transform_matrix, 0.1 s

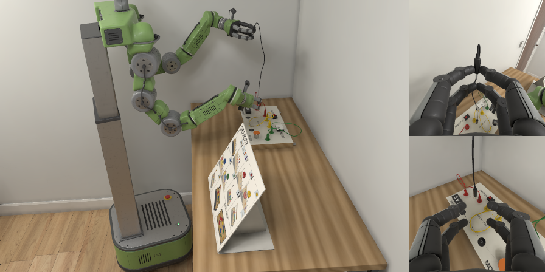R 579 -171 169, 64 56 -53, 66 -75 0, 37, tips 18 -27 146, 18 27 147, -18 26 147, -18 -27 147. L 620 -54 478, 56 -81 -17, -82 -57 0, 6, tips 18 11 147, 18 -11 146, -18 -6 146, -18 5 146. Base. Camera -102 -1689 980, 23 83 -51, 95 -30 -5
right matrix: 0.395 0.663 0.637 0.579 0.347 -0.749 0.564 -0.171 0.851 -0.001 -0.526 0.169; gripper: 0.037; thumb: 0.018 -0.027 0.146; index: 0.018 0.027 0.147; middle: -0.018 0.026 0.147; ring: -0.018 -0.027 0.147
left matrix: 0.100 -0.822 0.561 0.620 -0.142 -0.570 -0.810 -0.054 0.985 0.001 -0.173 0.478; gripper: 0.006; thumb: 0.018 0.011 0.147; index: 0.018 -0.011 0.146; middle: -0.018 -0.006 0.146; ring: -0.018 0.005 0.146
base: 0.000 0.000 0.000

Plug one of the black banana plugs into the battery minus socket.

right matrix: 0.394 0.662 0.637 0.588 0.344 -0.749 0.566 -0.157 0.852 -0.004 -0.523 0.149; gripper: 0.050; thumb: 0.018 -0.033 0.146; index: 0.018 0.033 0.147; middle: -0.018 0.033 0.147; ring: -0.018 -0.033 0.147
left matrix: 0.099 -0.822 0.560 0.618 -0.141 -0.569 -0.810 -0.046 0.985 0.002 -0.172 0.460; gripper: 0.000; thumb: 0.018 -0.001 0.142; index: 0.018 0.004 0.139; middle: -0.018 0.009 0.138; ring: -0.018 -0.010 0.138
